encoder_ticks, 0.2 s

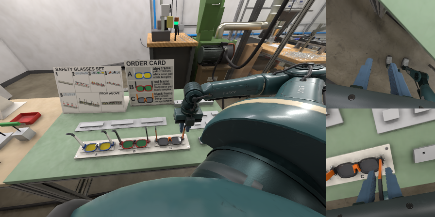R joints 42 93 -57 138 -99 78 81, 275 -336 101, 1 1 -100, -57 -82 -1, 20. L joints 94 62 -100 100 -89 83 -147, 461 324 131, 0 0 -100, -9 -100 0, 32. Torso joints 470. Base. Head -40 42. Camera 94 -53 525, 57 -47 -67, -64 -77 0
2527,3103,1402,3619,917,2936,2973,20,3118,2752,912,3188,1033,2994,375,32,470,0,0,2048,1598,2526

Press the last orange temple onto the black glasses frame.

2528,3104,1402,3619,918,2936,2973,20,3118,2753,912,3188,1033,2994,375,32,470,0,0,2048,1598,2526
